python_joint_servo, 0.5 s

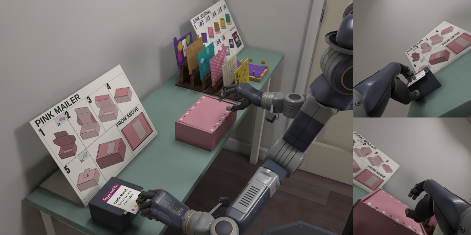R joints 17 -21 -54 100 -105 -35 90, 444 -4 144, 77 0 -64, 64 0 77, 29, tips 14 25 124, 23 69 125, 6 69 125, -10 40 66, -21 40 59. L joints 25 20 58 66 70 -79 -102, 460 503 77, 74 -3 -67, -67 3 -74, 30, tips 15 -24 125, 23 -69 126, 6 -69 126, -9 -40 66, -22 -39 59. Torso joints 641. Base. Camera 75 1045 815, 40 -73 -56, -88 -48 -1
right.servo_j([0.300, -0.363, -0.938, 1.748, -1.831, -0.612, 1.569])
right.gripper.move(0.029)
right.move_thumb(0.014, 0.025, 0.124)
right.move_index(0.023, 0.069, 0.125)
right.move_middle(0.006, 0.069, 0.125)
right.move_ring(-0.010, 0.040, 0.066)
right.move_little(-0.021, 0.040, 0.059)
left.servo_j([0.445, 0.357, 1.010, 1.151, 1.217, -1.387, -1.773])
left.gripper.move(0.030)
left.move_thumb(0.015, -0.024, 0.125)
left.move_index(0.023, -0.069, 0.126)
left.move_middle(0.006, -0.069, 0.126)
left.move_ring(-0.009, -0.040, 0.066)
left.move_little(-0.022, -0.039, 0.059)
torso.move(0.641)
base.move(0.000, 0.000, 0.000)

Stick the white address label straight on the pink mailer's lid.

right.servo_j([0.303, -0.361, -0.939, 1.747, -1.827, -0.612, 1.565])
right.gripper.move(0.030)
right.move_thumb(0.015, 0.024, 0.124)
right.move_index(0.024, 0.069, 0.125)
right.move_middle(0.006, 0.069, 0.126)
left.servo_j([0.434, 0.368, 1.004, 1.138, 1.213, -1.365, -1.776])
left.move_little(-0.021, -0.040, 0.059)
